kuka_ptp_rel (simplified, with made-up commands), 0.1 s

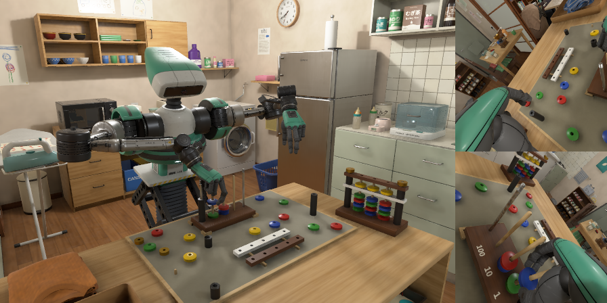R joints 107 53 -99 133 58 -62 55, 436 -57 99, 6 -4 -100, 83 55 3, 31, tips 15 23 124, 24 68 125, 6 70 125, -10 43 56, -22 42 51. L joints 113 80 -80 117 97 -73 10, 473 267 243, 0 0 -100, -87 49 0, 96, tips 15 12 123, 24 -105 124, 6 -106 125, -10 -40 67, -21 -39 59. Torso joints 207. Base. Camera 1298 -607 557, -78 56 -27, 59 81 -2

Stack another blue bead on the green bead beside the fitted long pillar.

R: GRIP(16.3)
R: SET_thumb({thumb_x -0.3, thumb_y -4.5, thumb_z 1.0})
R: SET_index({index_x 0.5, index_y 1.2, index_z 0.8})
R: SET_middle({middle_x 0.0, middle_y 2.9, middle_z 0.9})
